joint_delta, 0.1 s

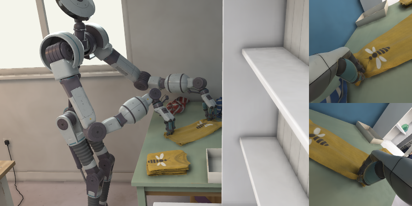R joints 28 6 -47 103 -23 -107 81, 562 21 803, 2 -1 -100, 73 -68 2, 0, tips 21 51 154, 29 69 155, 5 63 154. L joints 44 27 -24 71 54 -63 -33, 791 262 803, -1 0 -100, -76 65 0, 0, tips 22 -46 155, 32 -64 155, 6 -62 154. Torso joints 550. Base. Camera 997 -1744 1685, -26 90 -35, 96 26 -7

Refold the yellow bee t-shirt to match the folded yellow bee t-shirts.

R500500501498501501500500t503532486i500479491m501490495 L501499499498499501498500t503464485i496522489m501508495 B500500500
